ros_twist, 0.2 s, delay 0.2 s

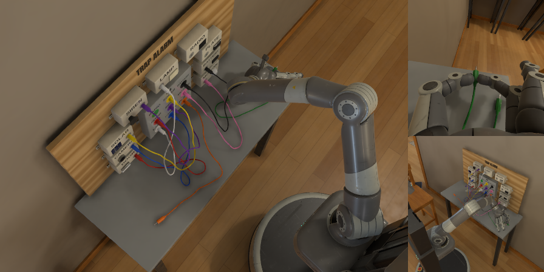R 641 -259 56, 6 -84 -55, -98 -16 14, 5, tips 0 -16 159, 30 102 173, 0 12 161, -30 109 169. Base. Camera 234 574 1490, 26 -28 -92, -70 -71 3

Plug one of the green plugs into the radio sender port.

twist: {linear: {x: -0.021, y: 0.087, z: 0.192}, angular: {x: 0.05, y: -0.05, z: 0.85}}
gripper: {position: 0.000}
thumb: {thumb_x: 0.000, thumb_y: 0.011, thumb_z: -0.010}
index: {index_x: 0.000, index_y: 0.000, index_z: 0.000}
middle: {middle_x: 0.000, middle_y: -0.020, middle_z: -0.019}
ring: {ring_x: 0.000, ring_y: -0.029, ring_z: 0.011}
cmd_vel: {linear: {x: 0.000, y: 0.000}, angular: {z: 0.00}}
